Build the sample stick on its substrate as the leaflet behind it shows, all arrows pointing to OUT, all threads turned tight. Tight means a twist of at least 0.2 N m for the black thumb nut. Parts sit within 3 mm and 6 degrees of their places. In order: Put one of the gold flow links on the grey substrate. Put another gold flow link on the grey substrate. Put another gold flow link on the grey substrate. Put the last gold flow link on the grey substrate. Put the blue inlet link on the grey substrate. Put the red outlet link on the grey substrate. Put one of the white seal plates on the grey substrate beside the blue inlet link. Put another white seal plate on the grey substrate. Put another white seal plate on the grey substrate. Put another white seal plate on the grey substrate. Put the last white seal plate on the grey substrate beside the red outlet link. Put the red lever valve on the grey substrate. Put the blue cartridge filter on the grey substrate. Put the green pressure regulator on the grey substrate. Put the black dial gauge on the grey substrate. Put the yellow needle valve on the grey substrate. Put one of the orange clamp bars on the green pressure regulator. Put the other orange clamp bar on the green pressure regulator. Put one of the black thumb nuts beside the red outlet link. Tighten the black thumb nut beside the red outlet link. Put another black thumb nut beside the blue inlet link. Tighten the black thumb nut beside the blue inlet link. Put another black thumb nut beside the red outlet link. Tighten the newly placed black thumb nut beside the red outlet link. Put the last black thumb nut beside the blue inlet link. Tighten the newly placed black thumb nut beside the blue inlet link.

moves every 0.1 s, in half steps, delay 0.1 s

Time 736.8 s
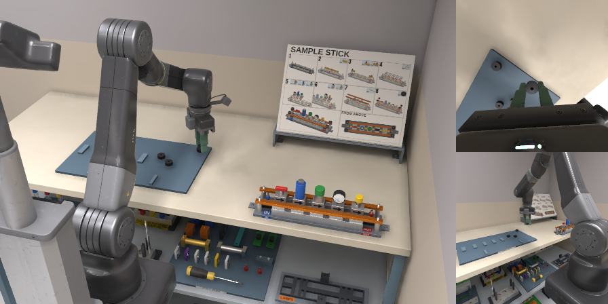C533 R477712581500600500549500413025e438600517

R610474429498454499500
R611480427498454499500
R611482427499456497500
R610482429499456497500
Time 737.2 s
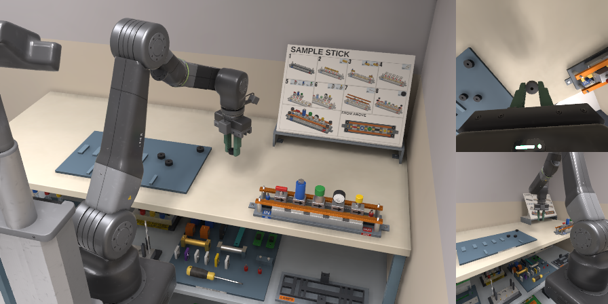C533 R505706563500600500578501438025e450598508

R610480429498454499500
R610480429500454500500
R610482429500454500500
R610482429499456497500
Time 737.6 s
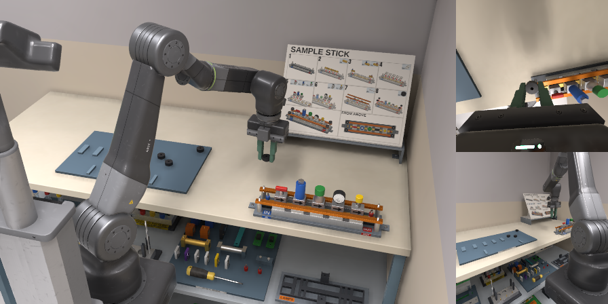C533 R530702547499600500595501468025e461600503

R610482429499456497500
R609480428501454498500
R609480428500454500500
R610480429498454499500
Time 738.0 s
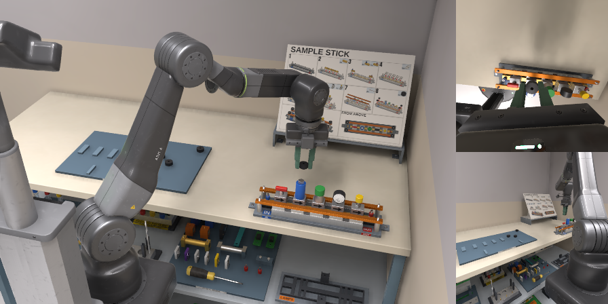C533 R555698531499600500600501502025e475605499

R609484430499454497500
R608488429501456498500
R609494428501456498500
R608506429499456497500
